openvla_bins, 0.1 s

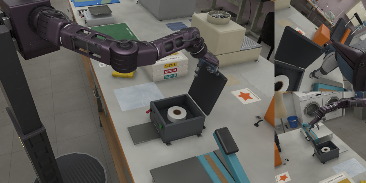R 286 -71 974, 3 80 60, 100 -6 4, 52, tips 12 -5 104, 12 84 105, 5 36 62, -9 34 55, -18 33 50. Camera 853, 0 -79 -61

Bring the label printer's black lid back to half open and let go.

140 128 131 129 128 129 166 128 128 128 128 128 128 128 128 128 128 128 128 128 128 128
